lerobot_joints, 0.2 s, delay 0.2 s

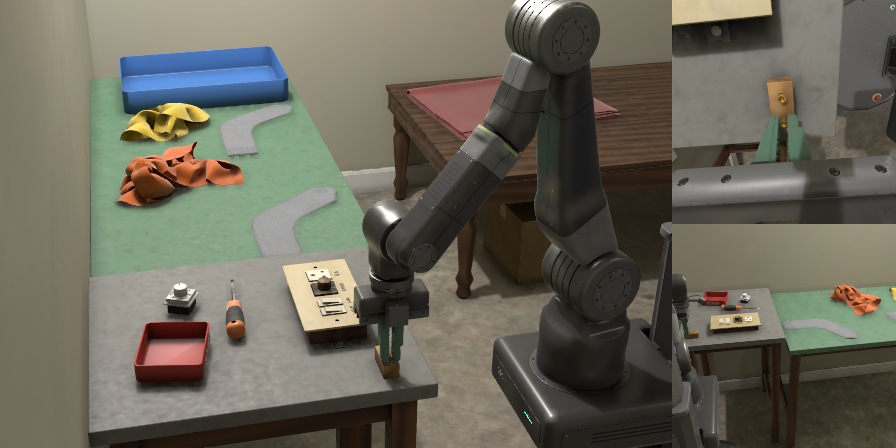R joints -11 22 115 0 43 101, 393 -5 41, 0 0 -100, -100 0 0, 8. Torso joints 385. Base. Camera 758 1290 960, -19 -87 -45, -98 22 -1
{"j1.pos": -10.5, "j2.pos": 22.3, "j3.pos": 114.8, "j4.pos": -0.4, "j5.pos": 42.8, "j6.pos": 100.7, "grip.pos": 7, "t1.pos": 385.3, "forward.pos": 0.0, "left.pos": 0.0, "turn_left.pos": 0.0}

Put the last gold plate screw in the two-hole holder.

{"j1.pos": -10.3, "j2.pos": 22.5, "j3.pos": 114.7, "j4.pos": -0.2, "j5.pos": 43.0, "j6.pos": 100.4, "grip.pos": 20, "t1.pos": 385.3, "forward.pos": 0.0, "left.pos": 0.1, "turn_left.pos": 0.0}
